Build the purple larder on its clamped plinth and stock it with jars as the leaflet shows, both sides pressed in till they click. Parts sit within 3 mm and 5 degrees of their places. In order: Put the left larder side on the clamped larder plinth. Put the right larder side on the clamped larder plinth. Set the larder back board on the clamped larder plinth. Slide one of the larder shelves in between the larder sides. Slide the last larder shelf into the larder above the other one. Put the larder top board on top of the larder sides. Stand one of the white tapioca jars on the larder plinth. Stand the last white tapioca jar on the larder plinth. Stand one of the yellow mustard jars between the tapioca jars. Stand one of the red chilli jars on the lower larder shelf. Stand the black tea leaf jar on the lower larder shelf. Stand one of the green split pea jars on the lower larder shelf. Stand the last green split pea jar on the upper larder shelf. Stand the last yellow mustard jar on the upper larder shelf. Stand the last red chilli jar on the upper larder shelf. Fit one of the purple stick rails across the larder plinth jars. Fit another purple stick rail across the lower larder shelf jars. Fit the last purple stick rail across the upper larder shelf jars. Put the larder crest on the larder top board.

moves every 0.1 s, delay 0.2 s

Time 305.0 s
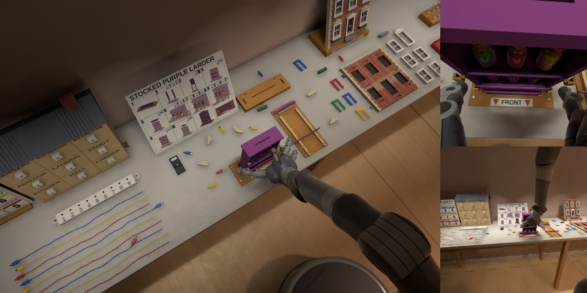C568 R548799357468575558587499550152t500410676i530624658m500588678r470625657e586665264

R504495494
hold
hold
hold
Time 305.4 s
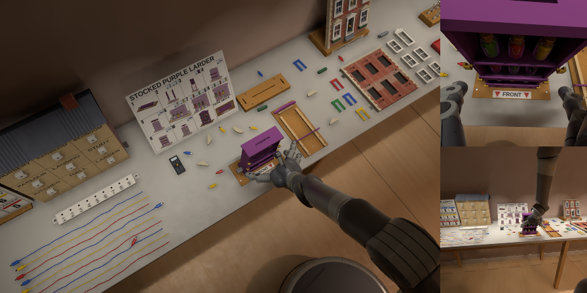C568 R550795353468575558587499550152t500410676i530624657m500588678r470625657e588661261

hold
R508504498500499501500t500499500m500501500
R517509498
R529514500499498502500t500499500
R538517503499497503500e521504528
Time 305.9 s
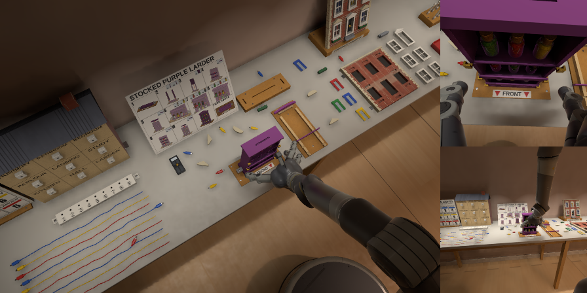C568 R552796352467575558586499550152t500410676i530624657m500588678r470625657e589661262

R544516511e522507530
R546514518e522509529
R544510527501500501500e523510529
R543506536502501501500e524511528
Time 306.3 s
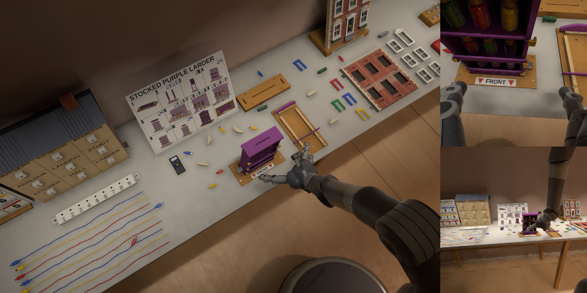C568 R567803354464574556585502553152t500409676i530625657m500589678r470625657e596663272

R542504541502502500500e526511527
R541503541502502499500e526512525
R539502539e524512522
R535502534502501500500
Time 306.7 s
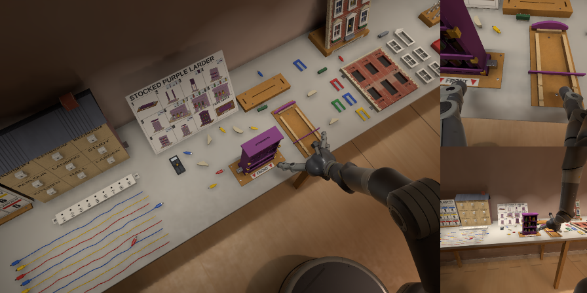C568 R587806369464573558586501552152t500409676i530625657m500589678r470625657e607668284

R526501526
R516501516501501500500
R508500508
hold
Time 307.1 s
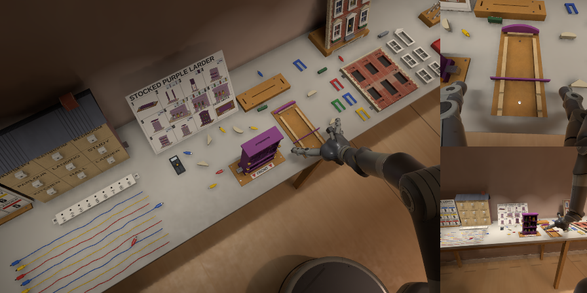C568 R603807384465571561586500550152t500409676i530625657m500589678r470625657e618673293

hold
hold
R498504503
R495508507
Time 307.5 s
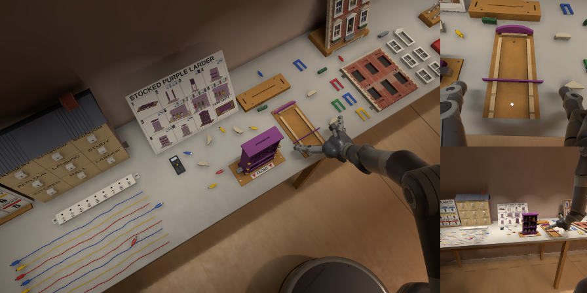C568 R604807385465571561587499550152t500409676i530625657m500589678r470625657e618673294

R493513510
R493516511
R494516510e494517507
R496513509e494514505
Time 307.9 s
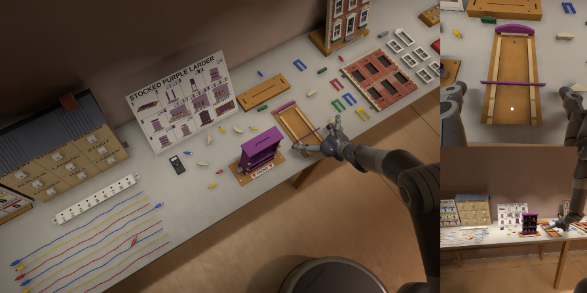C568 R602811388465571561587499550152t500409676i530625657m500589678r470625657e618677296

R496510506
R497508504
R498504502
R500502500
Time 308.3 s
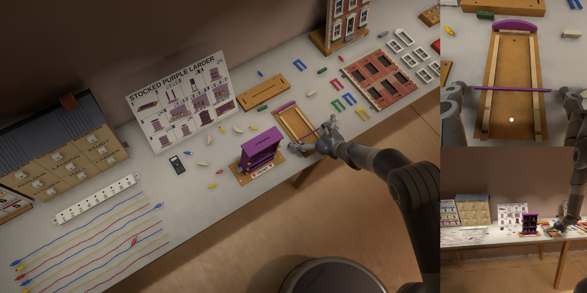C568 R600817392465571561587499550152t500409676i530625657m500589678r470625657e616684299

hold
R500500500
Rt500505500m500496500
Rt500512500m500488500
Rt500510500m500491500
